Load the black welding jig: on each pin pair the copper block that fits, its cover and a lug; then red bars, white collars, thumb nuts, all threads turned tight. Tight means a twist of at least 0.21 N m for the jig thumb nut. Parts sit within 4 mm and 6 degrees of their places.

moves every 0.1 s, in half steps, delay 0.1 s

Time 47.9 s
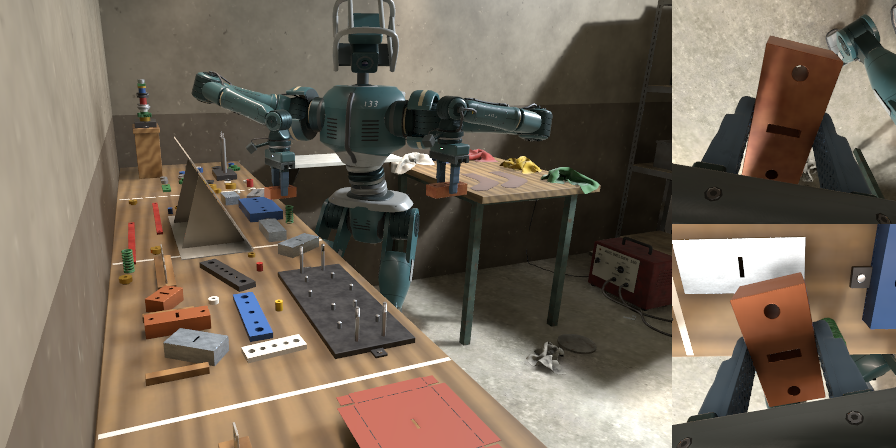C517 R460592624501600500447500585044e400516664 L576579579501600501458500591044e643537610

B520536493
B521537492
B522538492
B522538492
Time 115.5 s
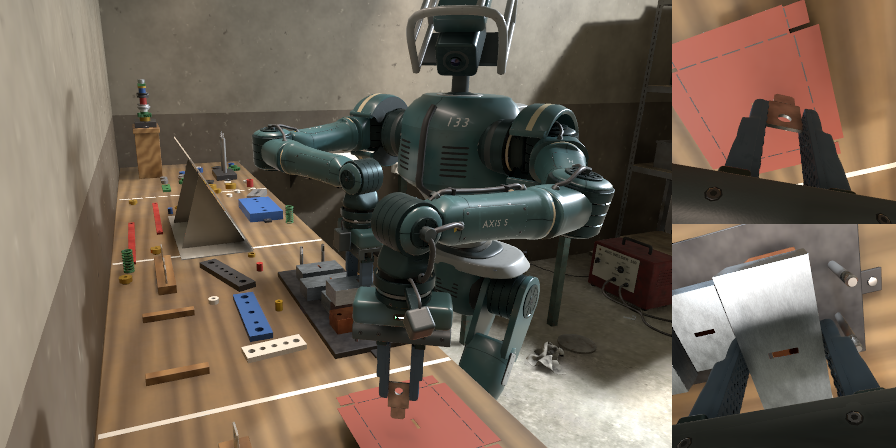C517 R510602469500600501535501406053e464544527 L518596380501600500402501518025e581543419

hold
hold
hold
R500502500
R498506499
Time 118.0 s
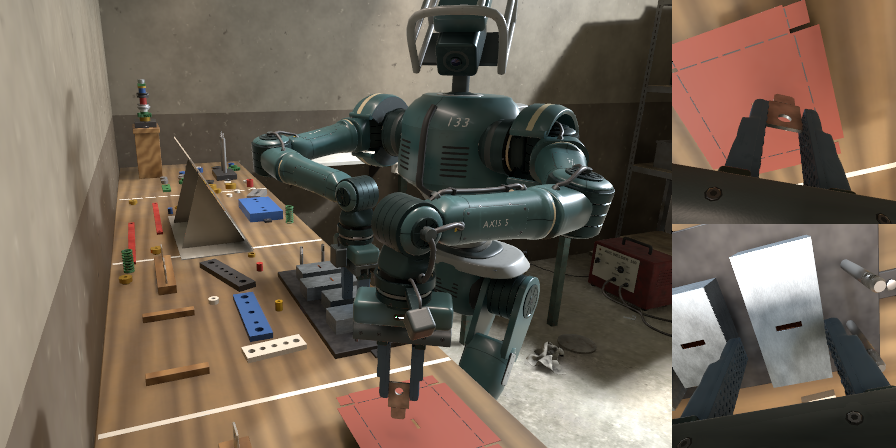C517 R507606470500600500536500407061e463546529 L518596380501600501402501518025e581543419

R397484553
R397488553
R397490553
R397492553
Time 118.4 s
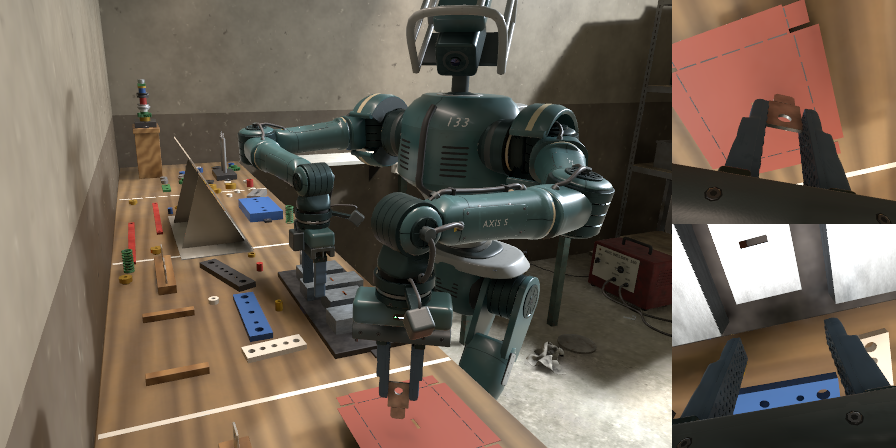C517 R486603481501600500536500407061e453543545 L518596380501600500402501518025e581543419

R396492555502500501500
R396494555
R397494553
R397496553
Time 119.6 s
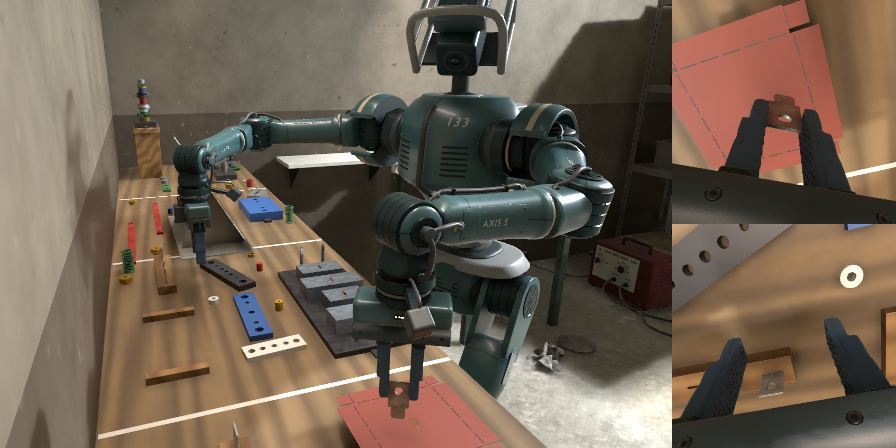C517 R422600513501600501536500407061e447540583 L518595380501600500402501518025e581543419

R404504550
R417508544
R432512535
R456510524
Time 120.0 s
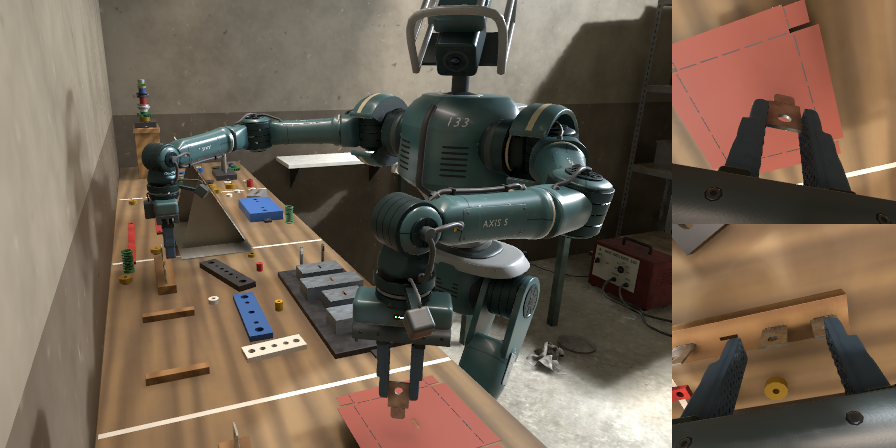C517 R403601523501600500536500407061e447541583 L518595380501600500402501518025e581543419

R479504510
hold
R501500498
hold
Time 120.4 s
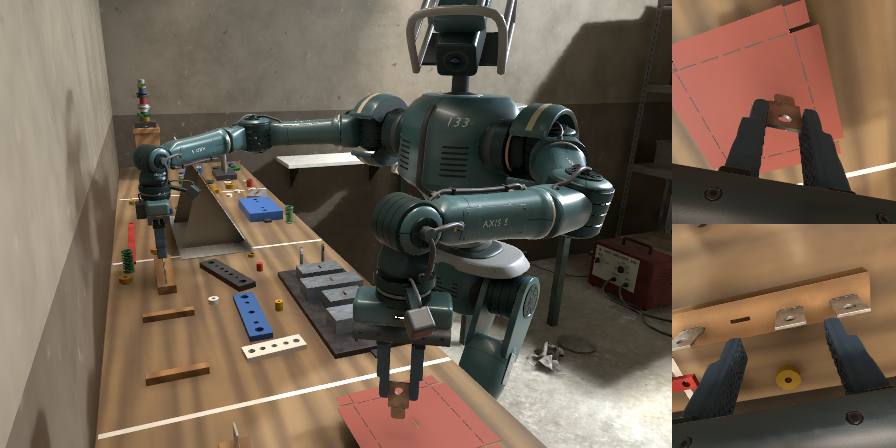C517 R399602525500600500536500407061e447542582 L518596380501600500402501518025e581543419

R500500500501500498500
R500500500501500498479
R500500500
hold
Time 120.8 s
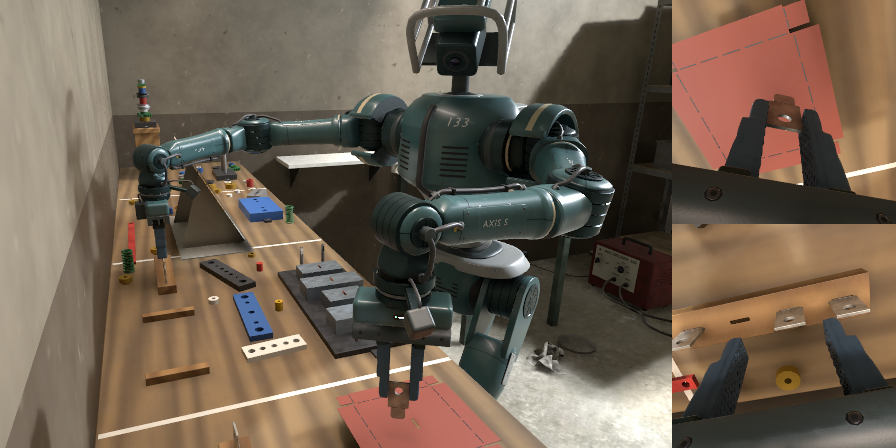C517 R399602525501600501536500407055e447542581 L518596380501600500402501518025e581543419

hold
hold
hold
R501502498e500492500
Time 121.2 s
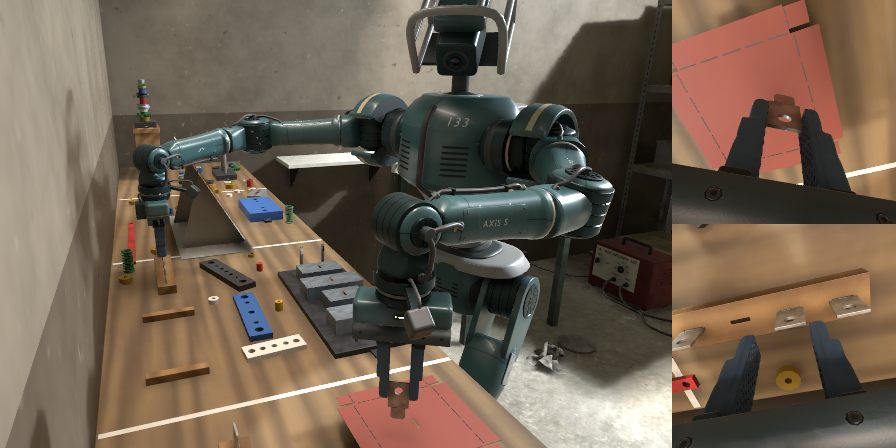C517 R399602525501600501536500407040e447542582 L518596380501600500402501518025e581543419

R505516496497500501500
R507528493
R506534494498500499500
R502530497
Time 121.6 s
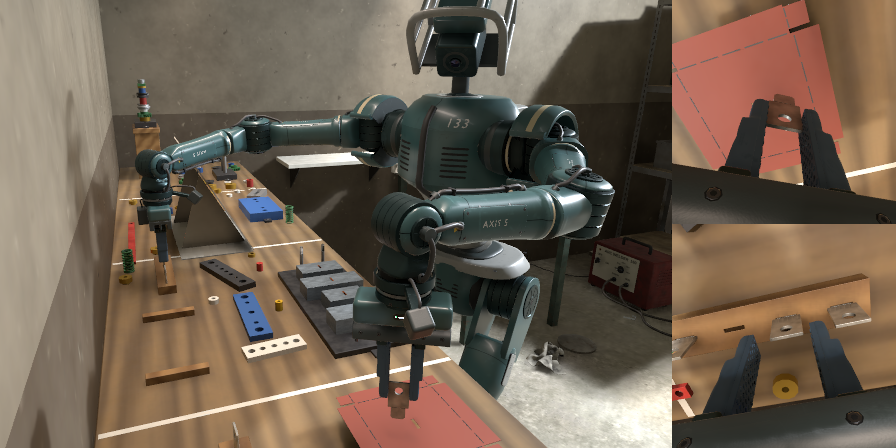C517 R400606524501600500536499407040e447542582 L518595380501600500402501518025e581543419

R500522500
R500514500
R500506500
hold
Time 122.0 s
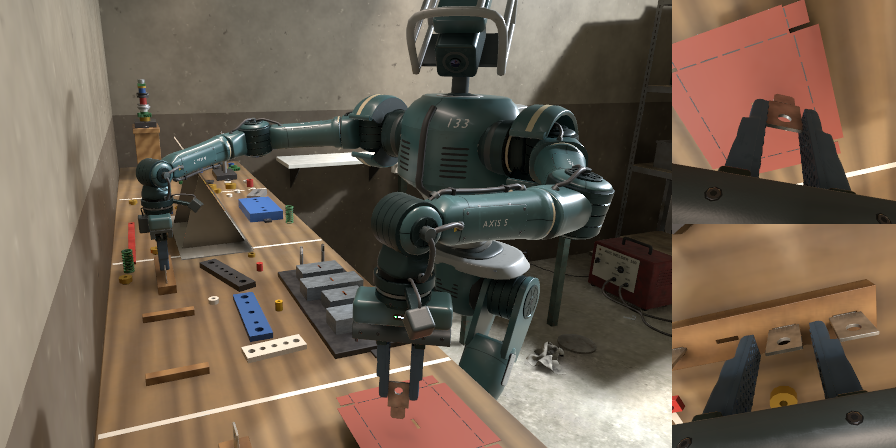C517 R400610524501600499536499407040e447544581 L518595380501600500402501518025e581543419

hold
R500500500500500500460
hold
hold
hold
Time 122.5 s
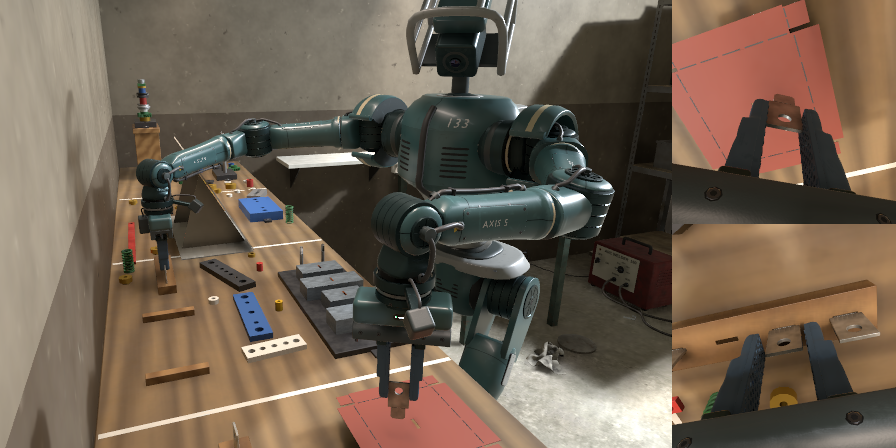C517 R400610524501600499536499407026e447544581 L518596380501600500402501518025e581543419

R500496500
R500472500
R500442500
R504416498
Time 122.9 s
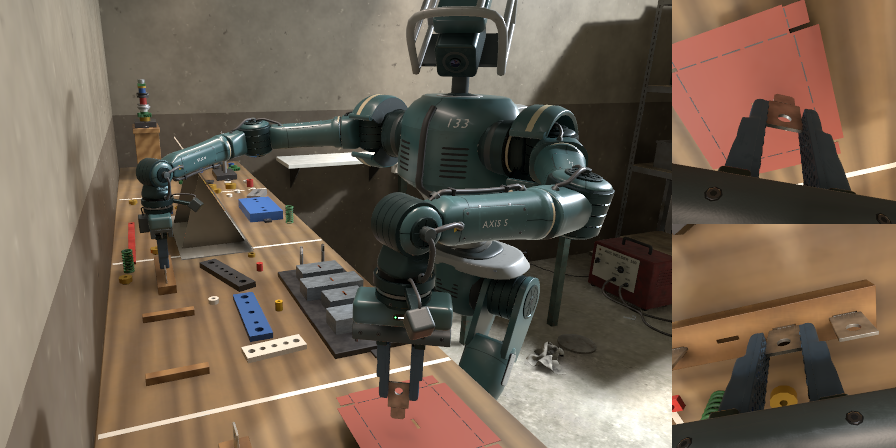C517 R400608524501600499536499407025e447543581 L518596380501600500402501518025e581543419

R518410495
R551430480
R583458467
R601478460
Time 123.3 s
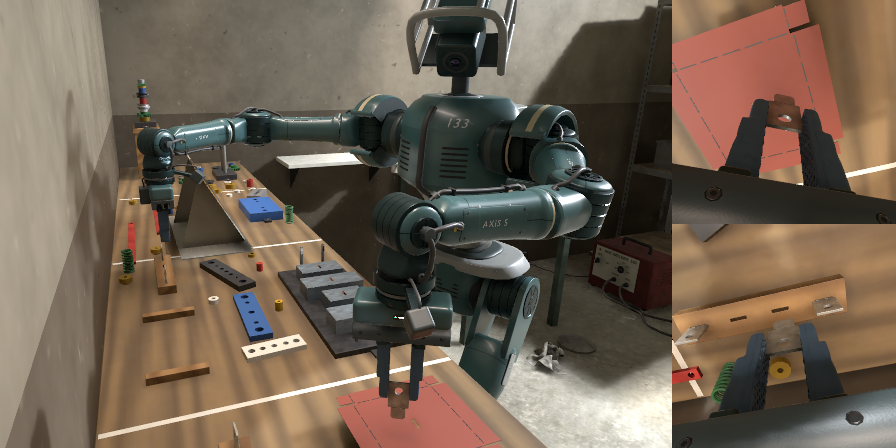C517 R407591521501600499536499407025e447537585 L518596380501600500402501518025e581543419

R605486458498502499500
R607492459
R607496459
R608498457e498494485
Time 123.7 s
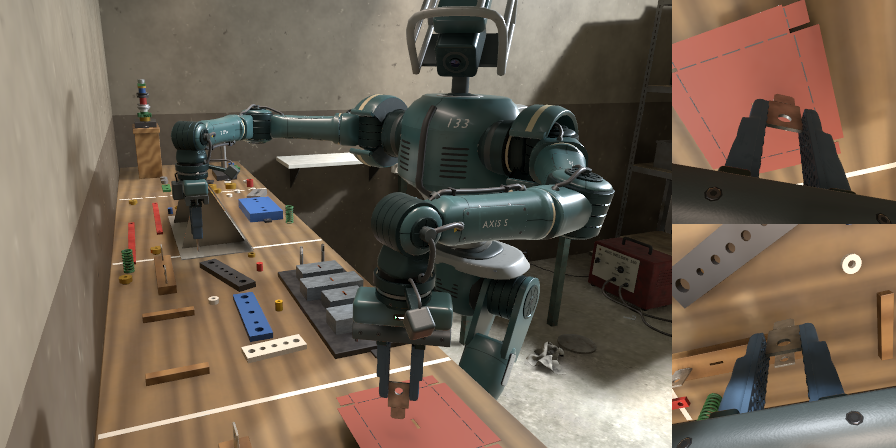C517 R429588514501600499535499406025e447536586 L518596380501600500402501518025e581543419

R608498457e497494475
R608500457e497494467
R607502459498498499500
R607502459
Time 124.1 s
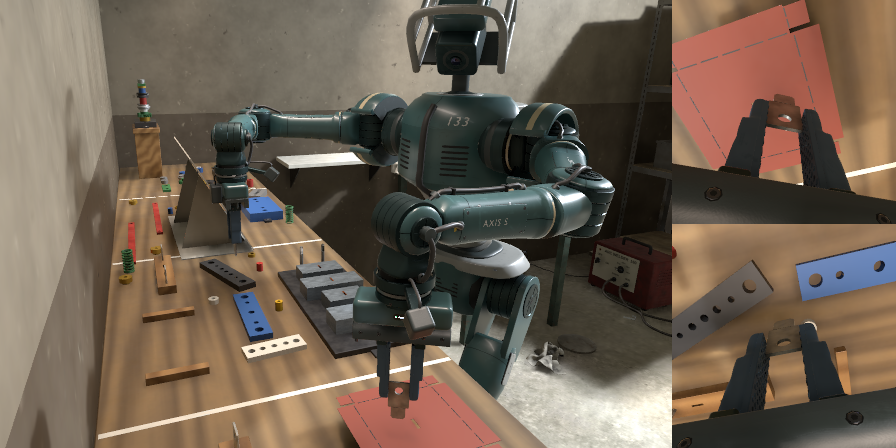C517 R448588506501600500535499406025e447535581 L518596380501600500402501518025e581543419

R607504459
R608506457
R608508457
R607510459e512500422
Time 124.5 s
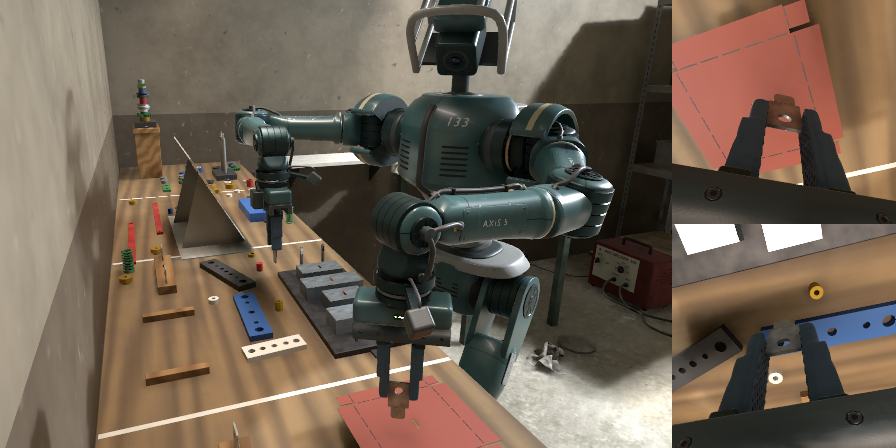C517 R471589498501600500536499407025e447535569 L518595380501600500402501518025e581543419

R604512460e516502420
R600516462498500499500e520506420
R594520465e523510422
R577528473e523510439
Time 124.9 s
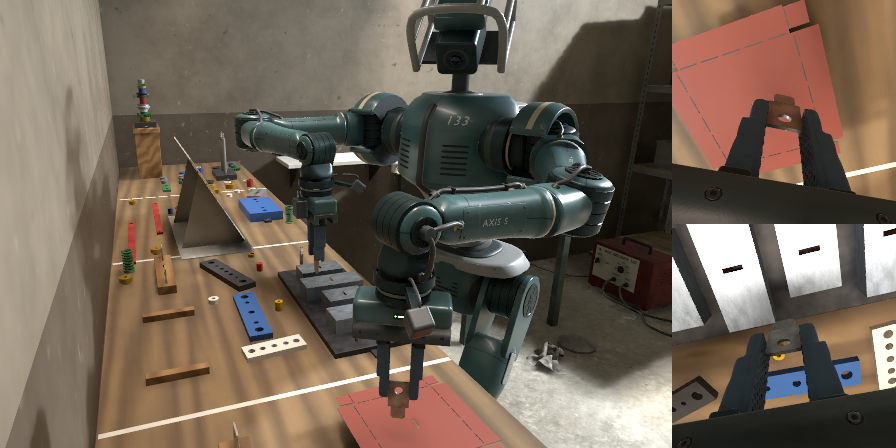C517 R495592489501600499536499407025e452537548 L518596380501600500402501518025e581543419

R553528479e519514455 Le500502500
R528518489e508508479
Re503502492
hold
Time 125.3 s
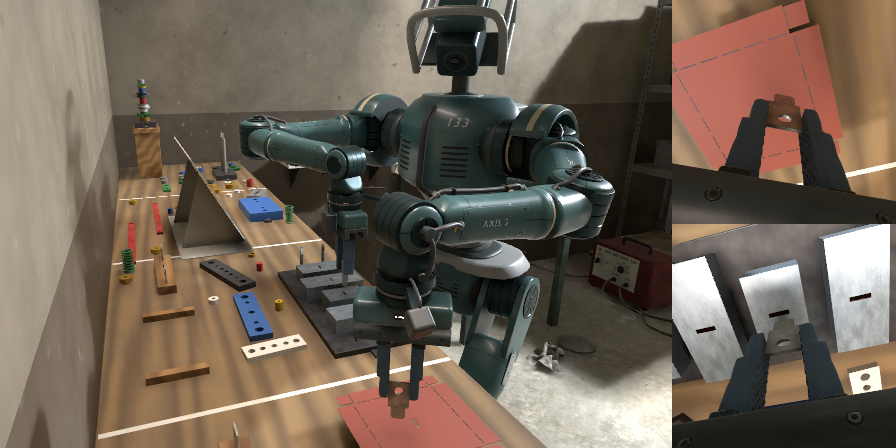C517 R504596486501600499536499407025e454538542 L518595380501600500402501518025e581543419

hold
R498506503501500498500
R497512508503500499500
R497514508
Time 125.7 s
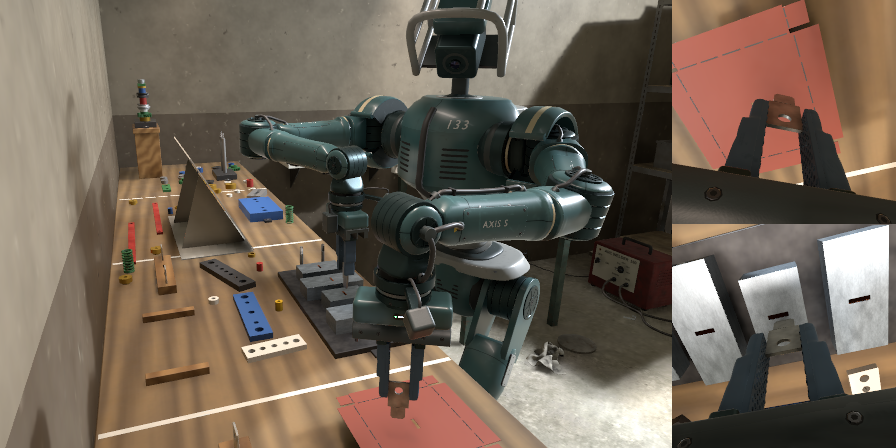C517 R504597486501600499536499407025e454538542 L518595380501600500402501518025e581543419

R498510503502500501500
R499512502
R500514500
R500518500
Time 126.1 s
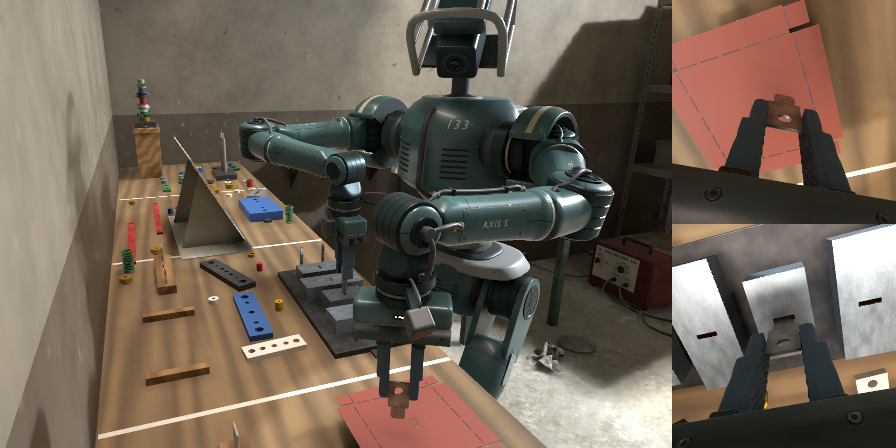C517 R504600487501600501536500407025e454540543 L518595380501600500402501518025e581544419

R500522500
R500520500
R500514500
R500508500
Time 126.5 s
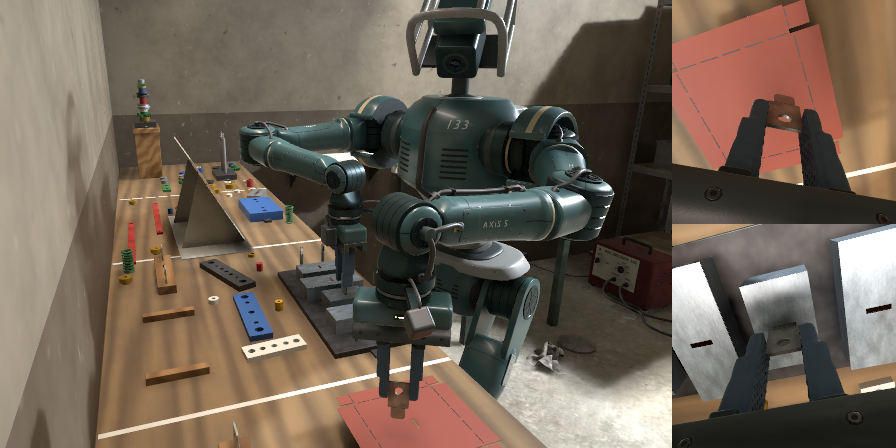C517 R504603487501600501536501407025e454542543 L518596380501600500402501518025e581544419

hold
hold
R500504500500500500515
hold
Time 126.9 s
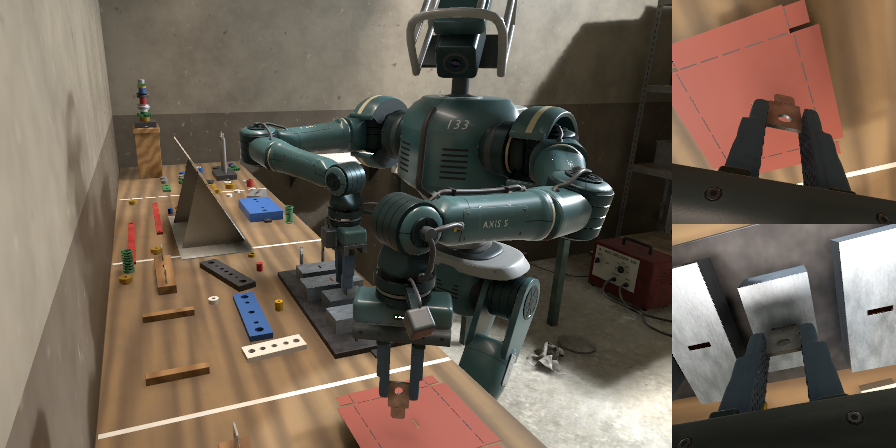C517 R504604487501600501536500407025e454542542 L518595380501600500402501518025e581544419

hold
hold
hold
hold
R499484502
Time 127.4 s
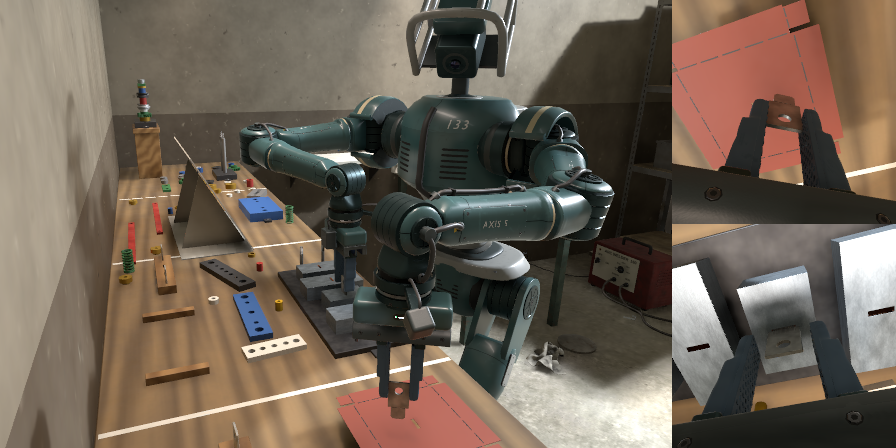C517 R504604487501600501536500407040e454543542 L518596380501600500402501518025e581544419

R494460501
R473452504
R438466515
R408484525
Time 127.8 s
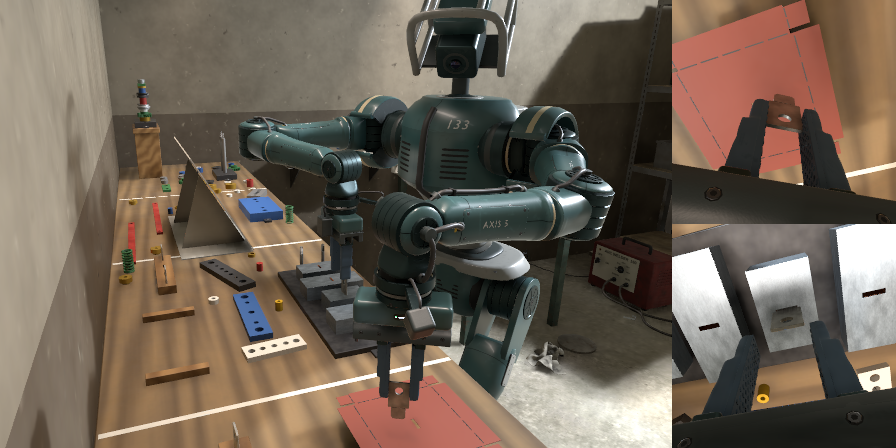C517 R498597488501600501536500407040e452539547 L518596380501600501402501518025e581544419

R397494527
R396498529
R396500529502502501500
R395500530
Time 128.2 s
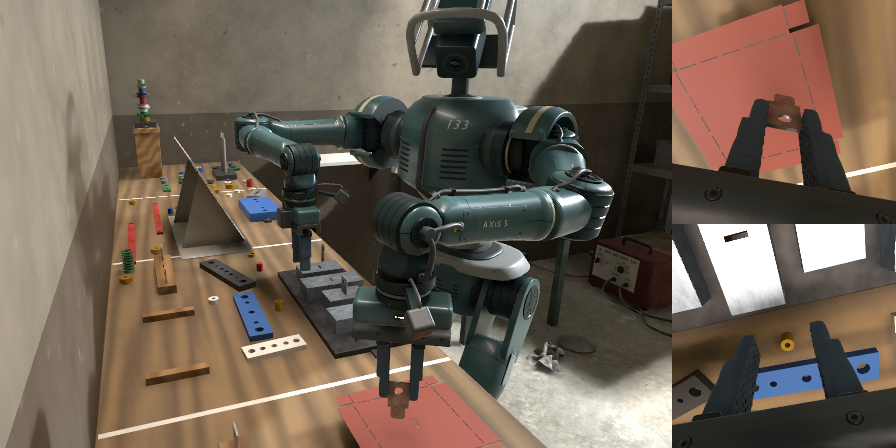C517 R479596493501600500536500407040e448538559 L518596380501600500402501518025e581544419

R395502530
R395502530
R396504529
R396504529502500501500
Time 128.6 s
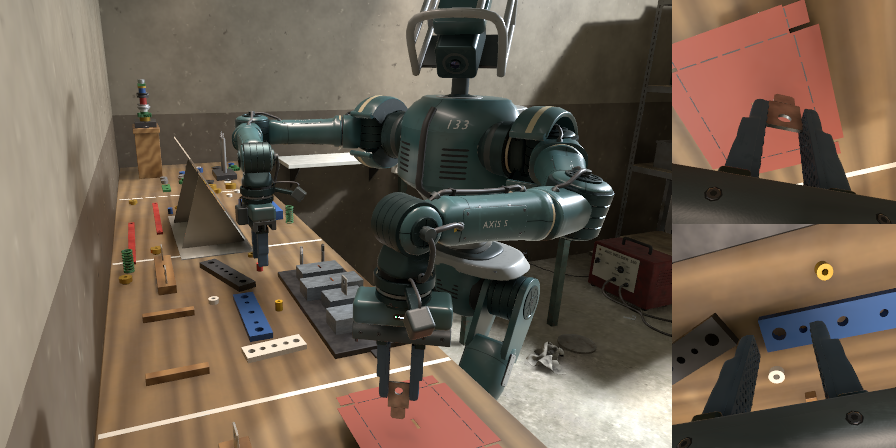C517 R458596499501600500535500406040e447539572 L518595380501600500402501518025e581544419

R396506529
R396506529e499494521
R396506529
R396506529
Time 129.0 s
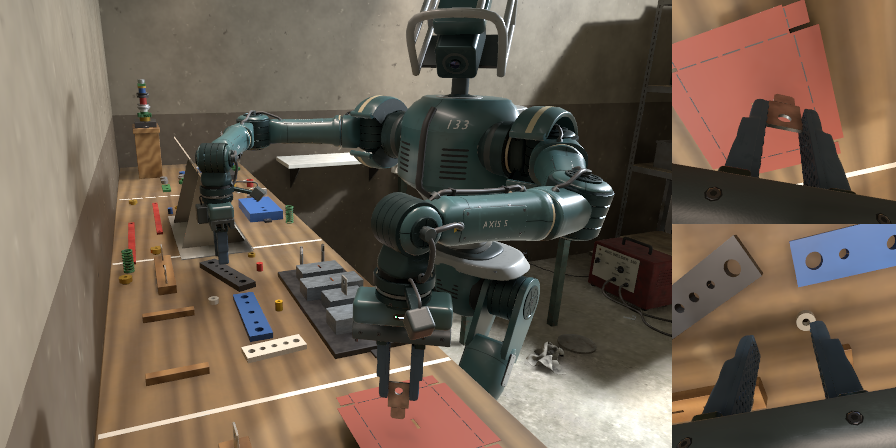C517 R433597505501600501535500406040e446538578 L518595380501600500402501518025e581544419

R399508528
R402510528502500501500
R407512526
R419514522
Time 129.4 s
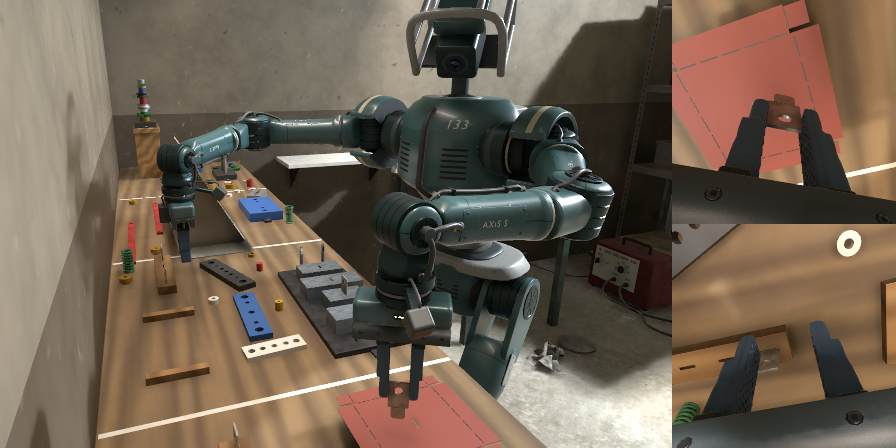C517 R415599510502600501535500406040e446539577 L518595380501600500402501518025e581544419

R433516519
R456514513
hold
hold
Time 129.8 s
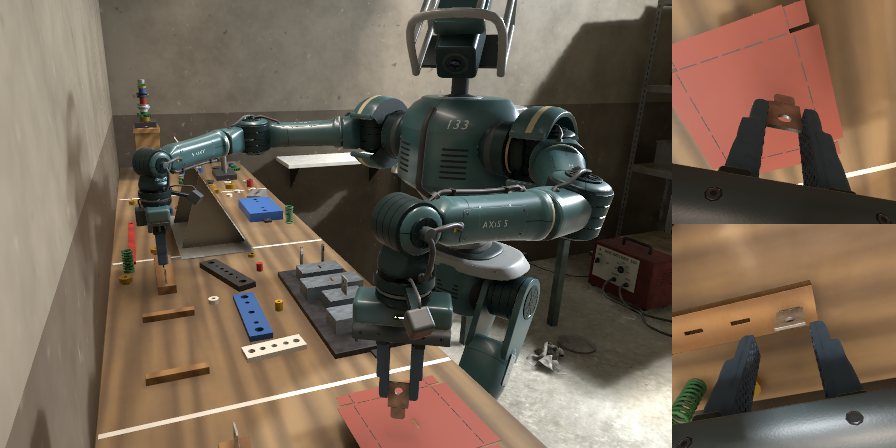C517 R403602514501600501535500406040e447541573 L518596380501600500402501518025e581544419

R501500498
hold
R502508497
R509522494497500501500
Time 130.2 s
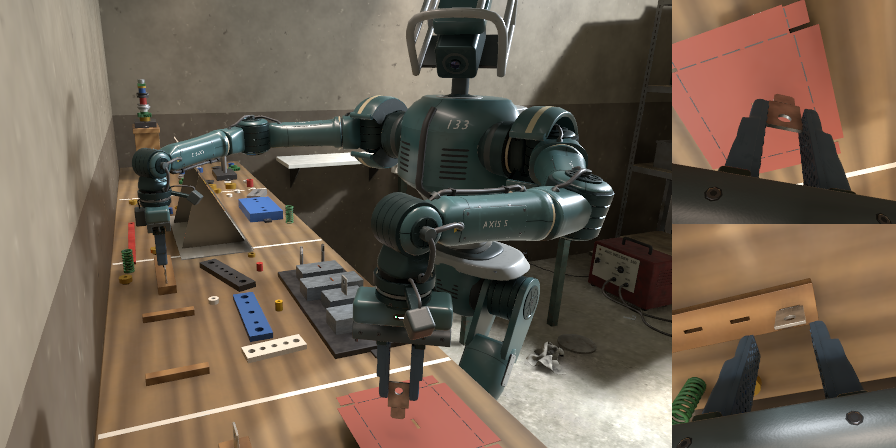C517 R403602513501600501535500406040e447541573 L518596380501600500402501518025e581544419

R510532492
R505532496
R501524498
R500518500
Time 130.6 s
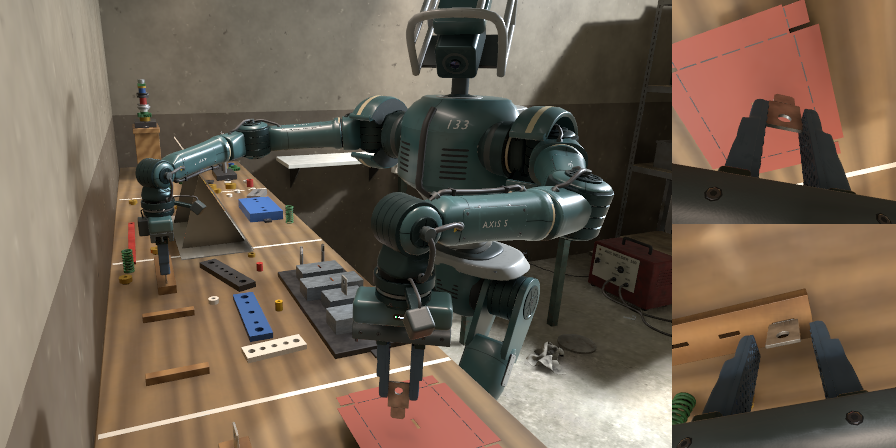C517 R404608512501600500535499406040e447543573 L518596380501600500402501518025e581544419

R500512500
hold
R500500500
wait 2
R500500500498500499460
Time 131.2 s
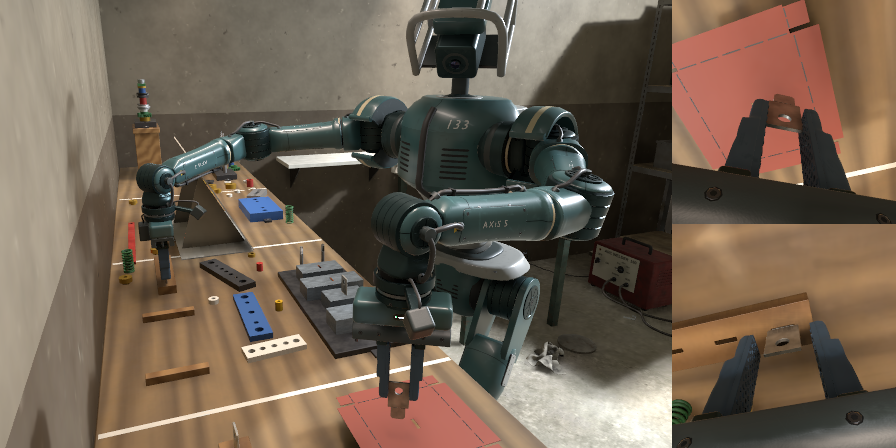C517 R404610512501600500535499406040e447545573 L518596380501600500402501518025e581544419

hold
R499500502500500500500
hold
R500500500
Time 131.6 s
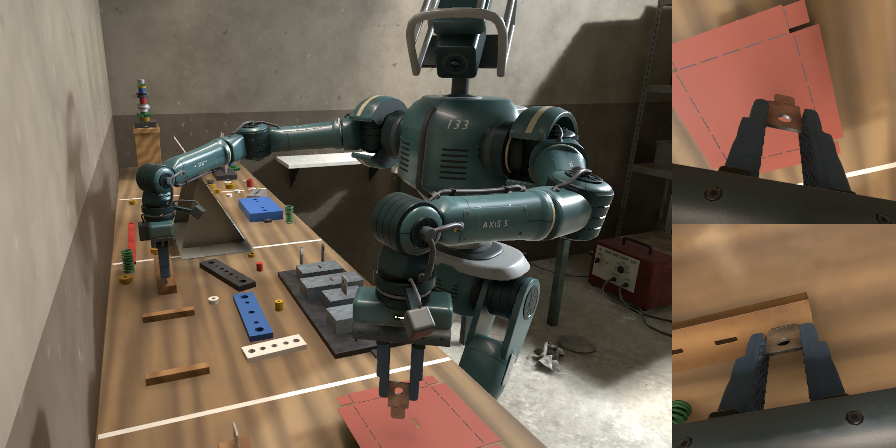C517 R404610512501600499535499406025e447545573 L518596380501600500402501518025e581544419

hold
R501486498 L500490507500502500500
R500460500 L499474516500506500500
R500430500 L496462536500512500500
R504412500 L496464559500520500500
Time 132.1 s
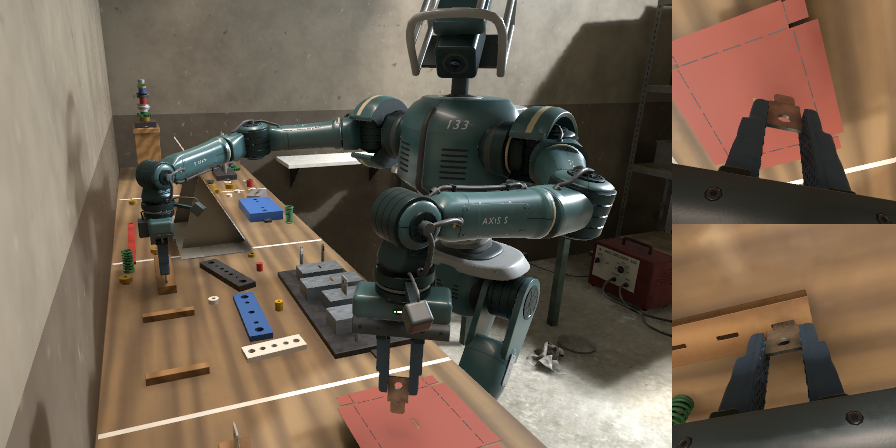C517 R404606512501600499535499406025e447543573 L518593381501600500402501520025e582543419

R528418497 L495472575500526500500
R564442493 L496478585500528500500
R593466488 L494486591501530498500
R605480488 L493492593501532498500
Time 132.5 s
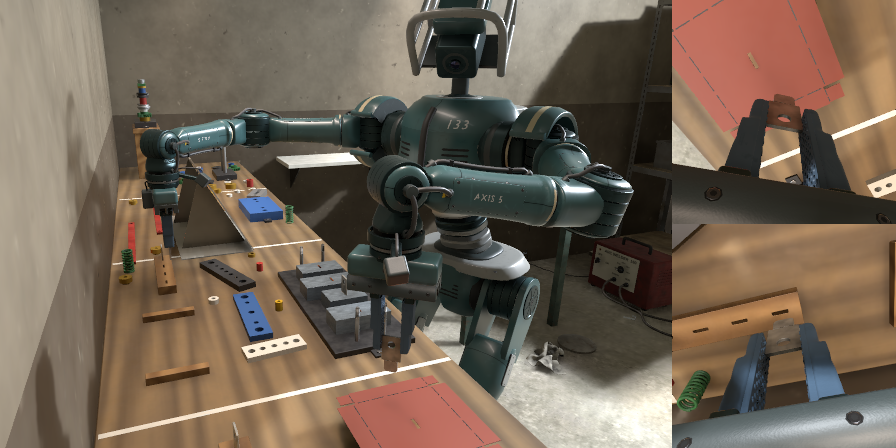C517 R410591512501600499535499406025e446537577 L517587396501600500407501536025e587542418

R607490488e503490525 L493496593503532499500e503498499
R607496488e502490515 L493498593502532501500
R610498487498502499500 L493500593502532501500
R610500487 L493504593500532500500
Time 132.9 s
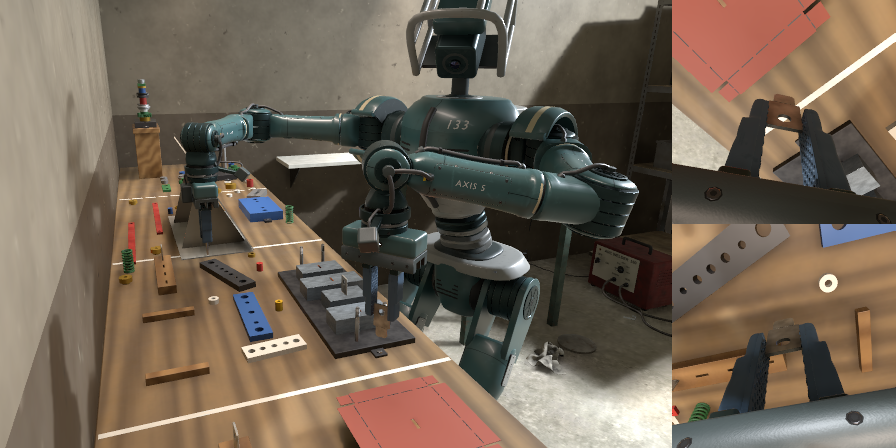C517 R432588510500600500535500406025e447535583 L515585415501600500417501556025e588542417

R608500486 L493506593501530498500
R608502486 L493510593501530498500
R608506486 L491514592503532499500
R608508486 L492516590502532501500
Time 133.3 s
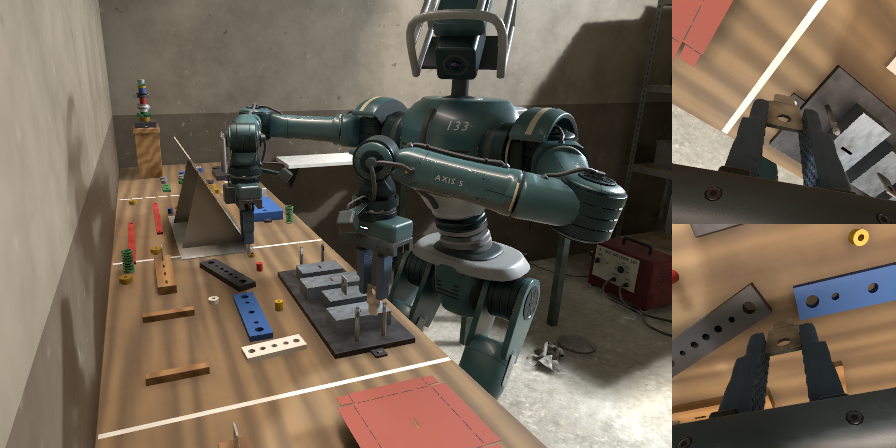C517 R455588507500600500534499406025e447535582 L513587435501600500432501573025e585544418

R610510487 L492520590500530500500e464506512
R610512487498500499500 L493524588500530500500
R605516488 L492528583500528500500
R597520489 L493534574502526501500
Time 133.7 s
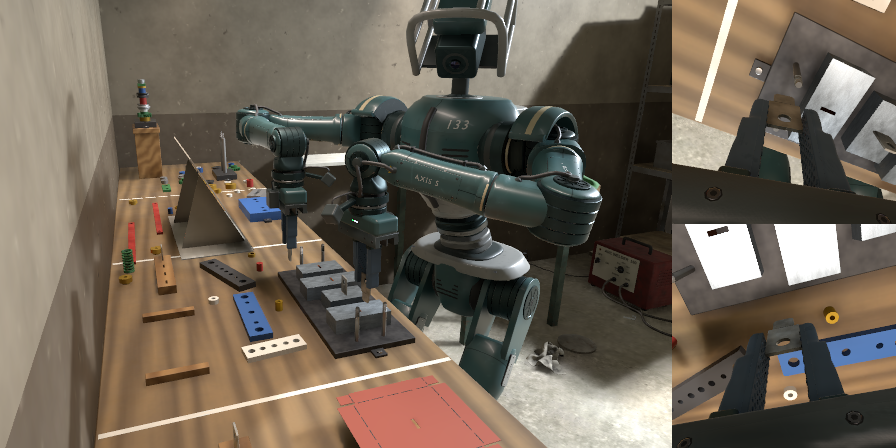C517 R481591505500600499534499406025e447536570 L511591456501600500452501588025e575547422

R583522489 L494536558502520501500
R564530493e506510454 L497540538500514500500
R540526497e504510472 L499532521500508500500
R518514497e500506488 L499518509
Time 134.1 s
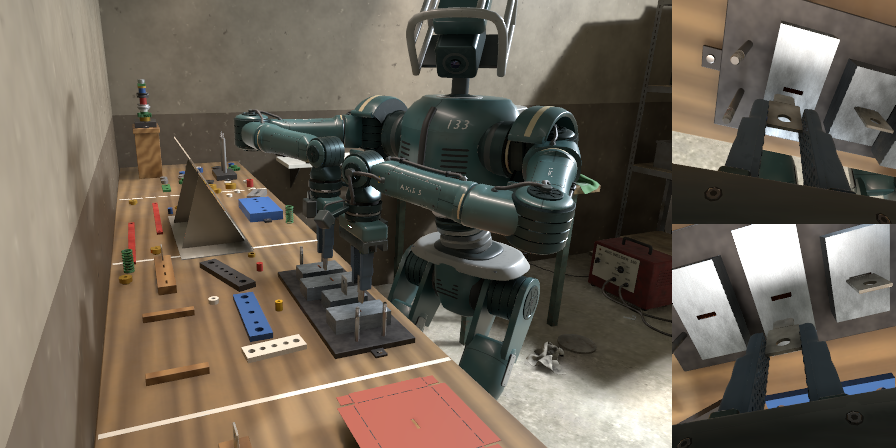C517 R496596503500600500534500406025e448538560 L510599467501600500464500593025e571551424

Re499502497
hold
hold
hold
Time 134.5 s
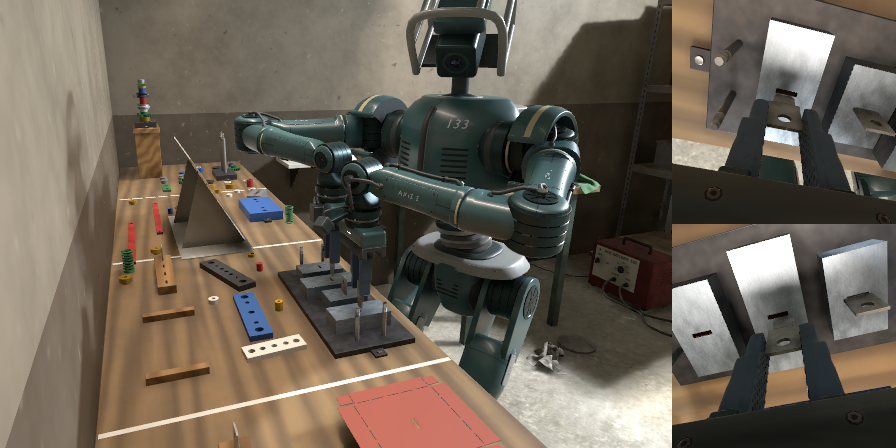C517 R497597503500600499534499406025e448538560 L510600467501600500465500594025e571552424

R498504503501498498500 L497502501
R497510508 L497504501502500501500
R497512508 L497508501
R500510504502500501500 L498512499
R502510501 L500518500
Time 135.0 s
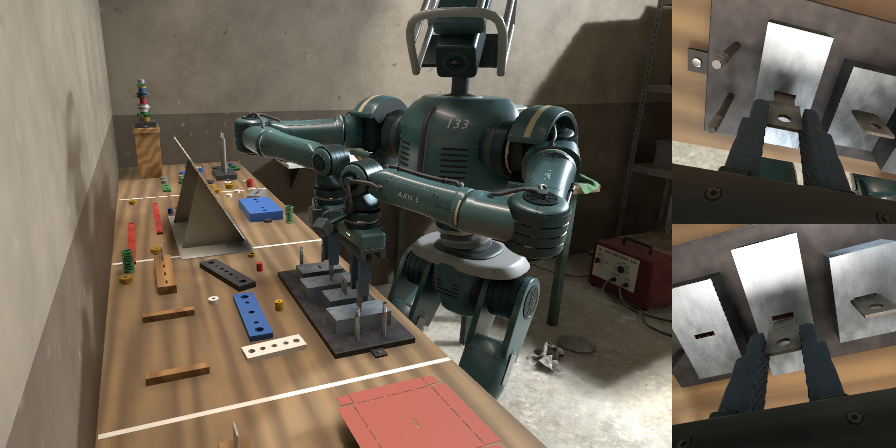C517 R497599504501600500535500406025e448539561 L510601467500600501465499594025e571552424

R500514500 L499522502
R500518500 L499520502
R500520500 L500514500
R500520500 L501508498
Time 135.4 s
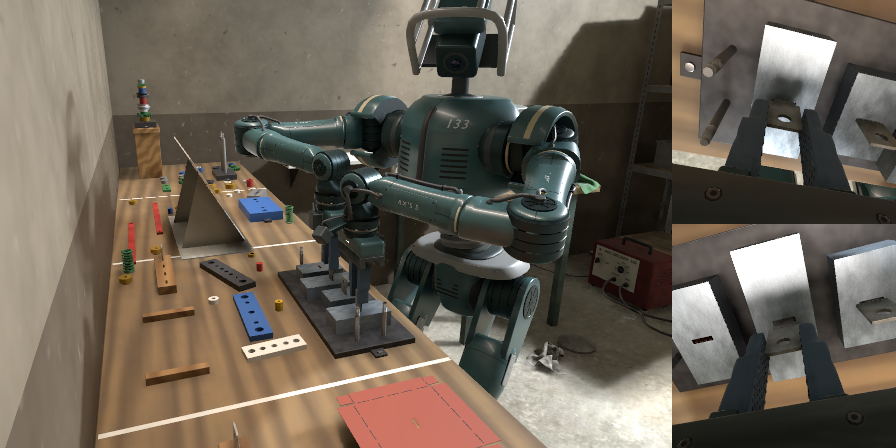C517 R497602504501600501535500406025e448541561 L509605468500600501465499594025e571555425

R500516500
hold
hold
R500504500500500500511 L500504500501500498515
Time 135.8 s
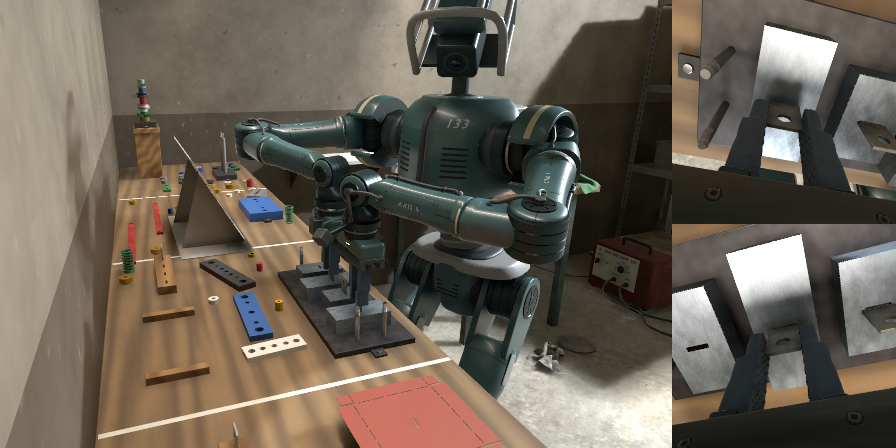C517 R497604505501600501535500406025e448542561 L509606467500600501465499594025e571555425

hold
L500500500500500500500
L500498500
R500496500 L500494500
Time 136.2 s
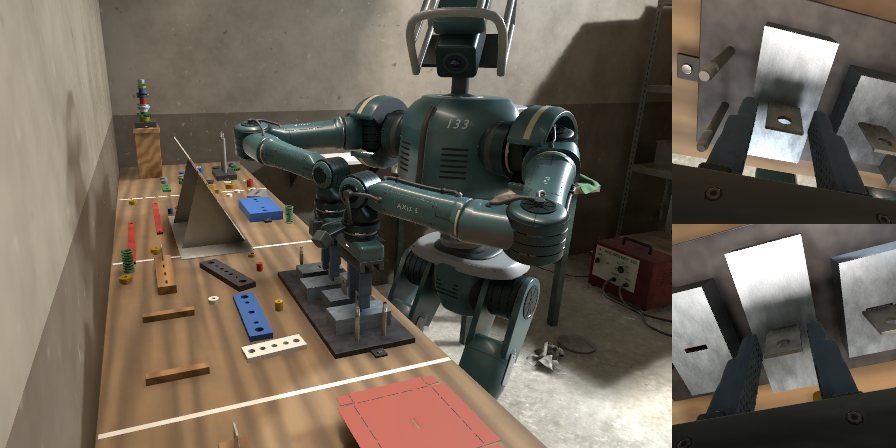C517 R497605504501600501535500406036e448542560 L509606467501600501465499594040e571555425

R500486500 L501474498
R498472499 L504452493500498500500
R498464499 L520450468500490500500
R500464500 L539462439500480500500
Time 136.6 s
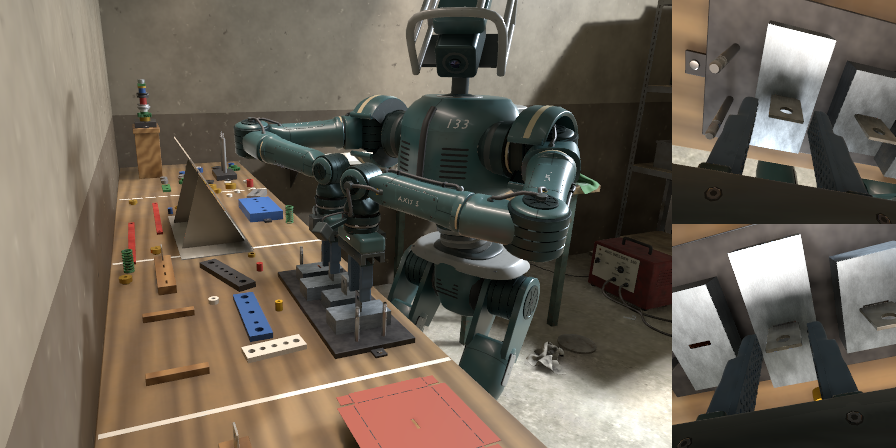C517 R497601504501600501535500406036e448540561 L510600466500600501464499593040e573551423

R500468500 L551476421500474500500
R500474500 L554482416500472500500e584482473
R500486500 L555488414500472500500
L555492414500472500500
